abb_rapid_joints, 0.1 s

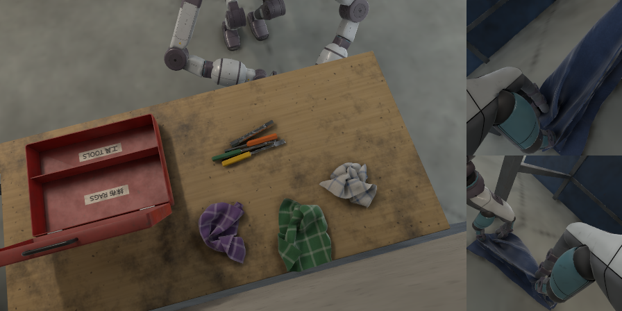R joints 80 38 -75 105 5 -59 63, 701 -46 168, 4 -1 -100, 96 27 4, 0, tips 21 42 153, 30 59 154, 6 57 153. L joints 85 36 -84 77 11 -28 61, 777 148 24, 2 -1 -100, -94 34 -3, 36, tips 22 -30 153, 30 -86 155, 6 -86 155. Torso joints 22. Base. Camera 1444 -446 2020, -29 5 -96, 30 95 -4
T_ROB_R: MoveAbsJ [79.6,37.9,-75.1,105.4,5.3,-58.5,63.2], vmax, fine, tool0;
T_ROB_R: g_MoveTo 0.0;
T_ROB_R: Set_thumb [21.4,42.3,153.1];
T_ROB_R: Set_index [29.8,58.9,153.7];
T_ROB_R: Set_middle [5.7,57.1,152.7];
T_ROB_L: MoveAbsJ [84.6,36.3,-83.5,76.6,10.6,-28.3,60.5], vmax, fine, tool0;
T_ROB_L: g_MoveTo 35.7;
T_ROB_L: Set_thumb [21.5,-30.0,153.4];
T_ROB_L: Set_index [29.9,-86.0,154.6];
T_ROB_L: Set_middle [5.9,-86.2,154.7];
Set_torso [21.9];
Set_base [0.0,0.0,0.0];

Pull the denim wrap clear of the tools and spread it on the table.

T_ROB_R: MoveAbsJ [79.6,37.9,-75.1,105.4,5.4,-58.5,63.2], vmax, fine, tool0;
T_ROB_R: Set_thumb [25.2,73.7,140.7];
T_ROB_R: Set_index [28.2,39.4,144.6];
T_ROB_R: Set_middle [6.8,50.2,148.8];
T_ROB_L: MoveAbsJ [84.4,36.0,-83.5,75.9,10.4,-27.9,60.5], vmax, fine, tool0;
T_ROB_L: g_MoveTo 37.4;
T_ROB_L: Set_thumb [20.6,-28.4,153.5];
T_ROB_L: Set_middle [6.2,-85.8,154.2];
